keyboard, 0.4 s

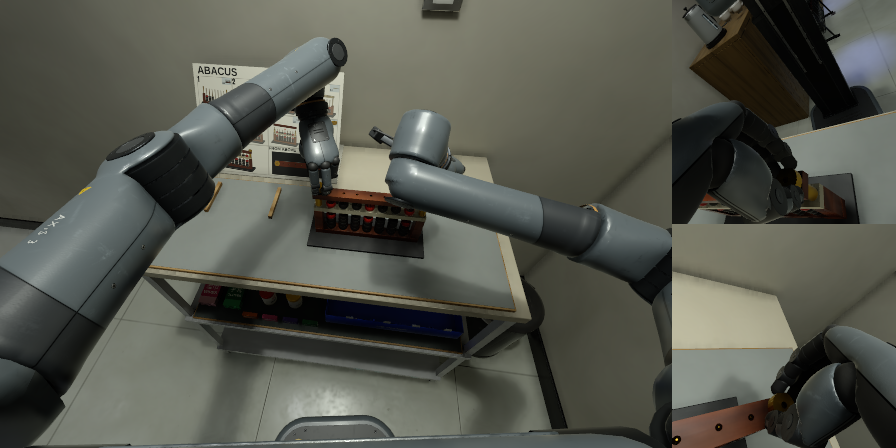R 194 455 436, 0 100 0, 78 0 62, 16, tips 17 30 123, 25 61 124, 6 64 125, -14 43 56. L -43 453 465, -1 100 0, -33 0 94, 16, tips 18 -30 123, 25 -63 125, 6 -64 125, -13 -42 57. Camera 634, 0 79 62, 100 0 0

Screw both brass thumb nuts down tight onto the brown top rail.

R> r2 s1 q5 x1 thumb 0 -15 4 index 1 8 2 middle 0 9 3 L> r2 q5 x1 thumb -1 14 4 index 1 -9 2 middle 0 -9 3
